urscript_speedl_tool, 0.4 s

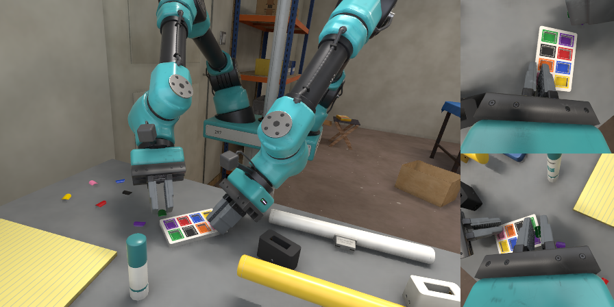R -101 267 406, 25 68 -69, -95 2 -33, 14. L 3 305 419, -64 68 -34, -47 1 88, 8. Camera 332, 3 36 93, 100 -8 0

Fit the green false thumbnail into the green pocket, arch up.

speedl(in_tool([-0.008, -0.049, 0.069, 0.18, -0.17, -0.24]), a=5) # right
rq_move(219) # right
speedl(in_tool([0.000, 0.000, 0.000, 0.00, 0.00, 0.00]), a=5) # left
rq_move(240) # left
